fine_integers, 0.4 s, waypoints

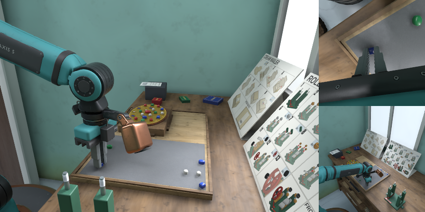R 458 167 34, 0 0 -100, -8 100 0, 11. Camera 858 -190 389, -48 80 -35, 86 52 1
45771,16730,3425,1322,-31387,1,1111

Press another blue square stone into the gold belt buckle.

43607,22883,7773,2213,-31340,14,0
